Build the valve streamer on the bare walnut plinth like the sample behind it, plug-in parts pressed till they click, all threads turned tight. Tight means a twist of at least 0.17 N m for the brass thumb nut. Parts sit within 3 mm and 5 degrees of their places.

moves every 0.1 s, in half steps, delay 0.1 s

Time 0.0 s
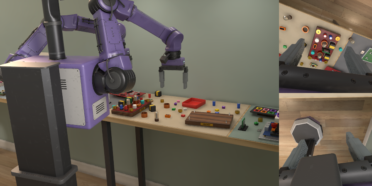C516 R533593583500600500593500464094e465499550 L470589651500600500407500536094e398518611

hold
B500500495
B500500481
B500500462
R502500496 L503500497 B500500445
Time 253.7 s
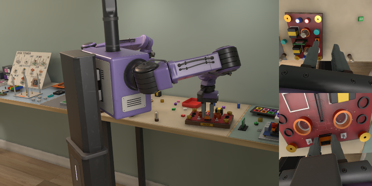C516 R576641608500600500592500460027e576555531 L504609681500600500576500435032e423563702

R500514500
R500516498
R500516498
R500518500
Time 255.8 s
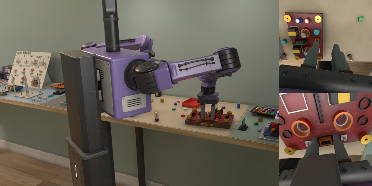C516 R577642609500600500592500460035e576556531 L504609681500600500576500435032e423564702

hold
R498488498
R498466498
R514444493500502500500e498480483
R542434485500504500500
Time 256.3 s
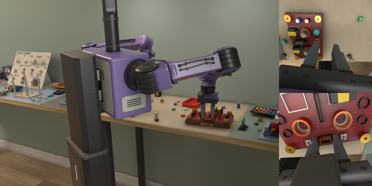C516 R576640608500600500592500460035e576554530 L504609681500600500576500435032e423564702

R574442471500506500500
R603460461500508500500
R621478455500508500500
R627494452500510500500e502516472
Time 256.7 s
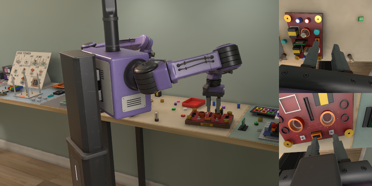C516 R587631604500600500590500457035e575552524 L504609681500600500576500435032e423563702

R627502452500510500500e504526480
R621508453500510500500
R608514458
R583522467498506498500
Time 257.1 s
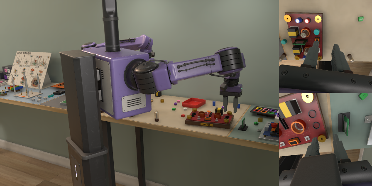C516 R606631598499600500588501453035e576556522 L504609681500600500576500435032e423563702

R556522478
hold
R513508495
hold
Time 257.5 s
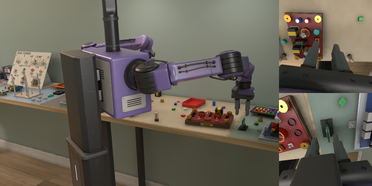C516 R615634594500600500587500451035e576558523 L504609681500600500576500435032e423563702

hold
hold
R502520500502502500489
R502540498502504500500
R505556497502506500500
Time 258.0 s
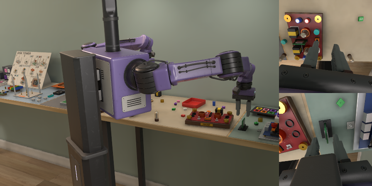C516 R615636594500600500587500450024e576559523 L504609681500600500576500435032e423563702

R505556497500506500500
R502540498
R502522498500502500500
R500508500
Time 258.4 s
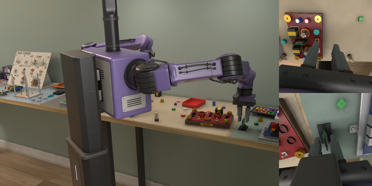C516 R616643593500600500585500448024e577561524 L504609681500600500576500435032e423563702

hold
hold
R500500500500500500476
hold
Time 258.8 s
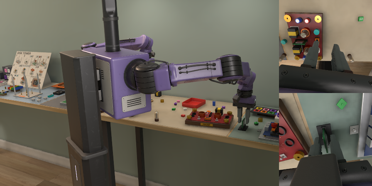C516 R616644594500600500585500448008e577562524 L504609681500600500576500435032e423563702

hold
hold
R500484500e499500494
R500458500
R495426505
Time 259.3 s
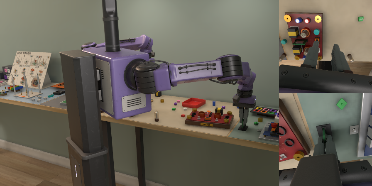C516 R616643594500600500585500448008e577561524 L504609681500600500576500435032e423564702

R484396515500498500500
R462392535500496500500e493450503
R436406559500492500500e493454521
R412430581500490502500e495466542
